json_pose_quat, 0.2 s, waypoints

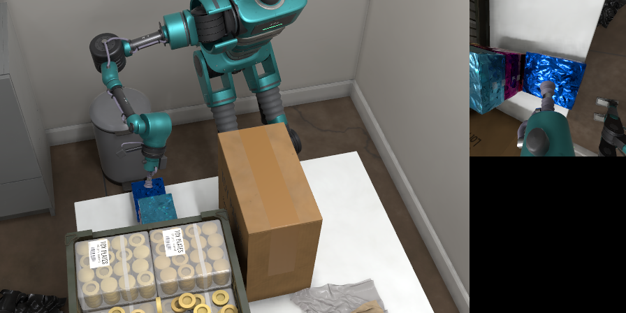R 367 -520 70, 32 -34 -88, -94 -20 -26, 40. Camera 1526 -835 1558, -58 30 -76, 44 90 1
{"arm": {"position": [0.367, -0.520, 0.070], "rotation": [0.027, 0.738, -0.631, 0.239], "gripper": 0.040}}

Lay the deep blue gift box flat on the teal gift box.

{"arm": {"position": [0.367, -0.521, 0.066], "rotation": [0.021, 0.743, -0.636, 0.207], "gripper": 0.000}}
